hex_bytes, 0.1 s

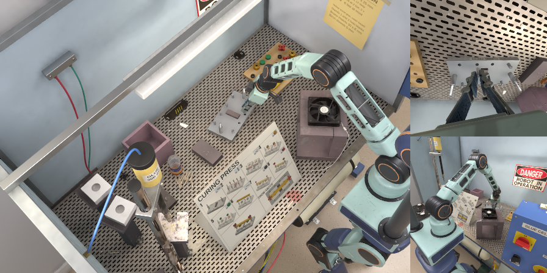R 17 1666 1122, -38 92 11, -25 1 -97, 9. Base. Camera 1746, -8 86 51, 100 9 0

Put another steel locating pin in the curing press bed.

82B7FD836800800800FFA800800800
